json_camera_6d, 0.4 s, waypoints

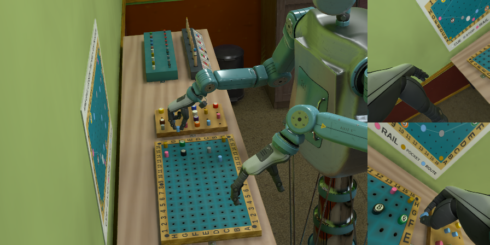R -22 15 2154, 0 86 52, -98 -9 16, 2, tips 15 34 125, 16 59 126, 6 44 64. L 182 172 1384, 7 86 51, 97 -18 18, 96, tips 15 12 123, 21 -106 124, 4 -106 125. Base. Camera 1189, -6 -86 -51
{"right": {"position": [-0.022, 0.015, 2.154], "rotation": [-0.183, 0.509, -0.841, -0.983, -0.091, 0.159], "gripper": 0.002, "thumb": [0.015, 0.034, 0.125], "index": [0.016, 0.059, 0.126], "middle": [0.006, 0.044, 0.064]}, "left": {"position": [0.182, 0.172, 1.384], "rotation": [-0.250, -0.478, 0.842, 0.966, -0.182, 0.184], "gripper": 0.096, "thumb": [0.015, 0.012, 0.123], "index": [0.021, -0.106, 0.124], "middle": [0.004, -0.106, 0.125]}, "base": [0.000, 0.000, 0.000]}

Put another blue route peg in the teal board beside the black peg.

{"right": {"position": [-0.005, 0.077, 2.050], "rotation": [-0.181, 0.507, -0.842, -0.983, -0.088, 0.158], "gripper": 0.000, "thumb": [0.016, 0.042, 0.123], "index": [0.017, 0.051, 0.124], "middle": [0.006, 0.044, 0.063]}, "left": {"position": [0.182, 0.172, 1.384], "rotation": [-0.250, -0.478, 0.842, 0.966, -0.182, 0.184], "gripper": 0.096, "thumb": [0.015, 0.012, 0.123], "index": [0.021, -0.106, 0.124], "middle": [0.004, -0.106, 0.125]}, "base": [0.000, 0.000, 0.000]}
